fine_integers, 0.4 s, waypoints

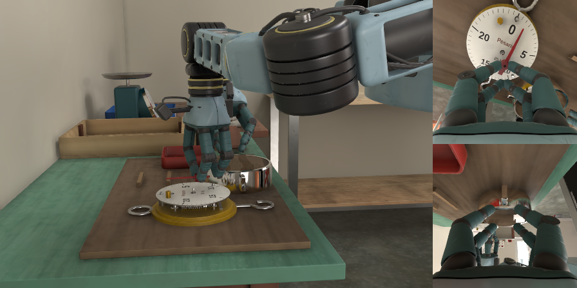R 368 -208 82, -1 62 -79, -100 -2 0, 30, tips 19 -23 131, 19 23 131, -19 23 131, -19 -23 131. L 433 -1 77, 0 0 -100, 40 -92 0, 6, tips 18 11 130, 19 -12 130, -19 -6 130, -19 3 130. Base. Camera 472 781 290, -7 -98 -21, -100 7 -2
36764,-20809,8239,-18570,18206,6388,3006,1854,-2331,13113,1857,2295,13102,-1857,2325,13099,-1857,-2271,13121,43265,-97,7666,-30737,-6359,9,610,1809,1076,12998,1857,-1154,12999,-1857,-616,13017,-1857,332,13025,0,0,0

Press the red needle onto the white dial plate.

36761,-20808,8241,-18568,18205,6385,3010,1854,-2337,13110,1857,2294,13053,-1857,2264,13089,-1857,-2281,13116,44258,660,7045,-30669,-6624,20,0,1780,-1212,11742,1957,2347,10598,-1857,2726,10552,-1857,-3033,10340,-20,-10,-1
